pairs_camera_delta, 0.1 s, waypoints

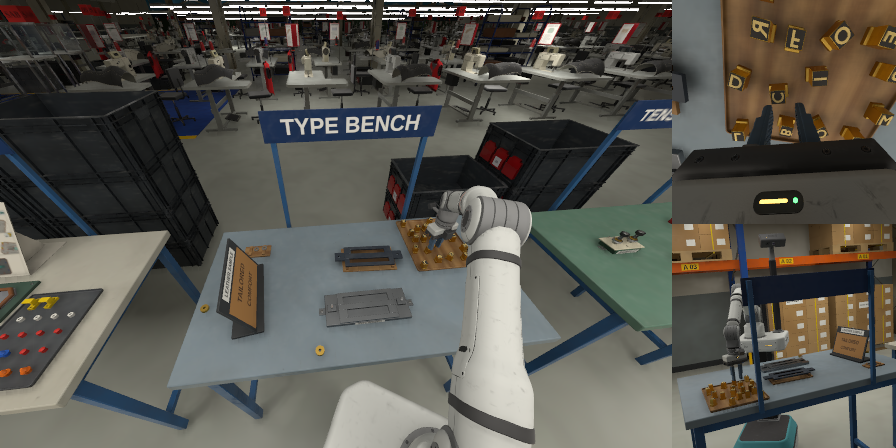R 409 89 938, 0 74 67, 93 -25 28, 28. Base. Head 23 42. Camera 753, 0 -74 -67

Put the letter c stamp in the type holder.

position x=+0 y=-1 z=+1 rotation rx=+0.1 ry=+0.0 rz=+0.0 grip=+4
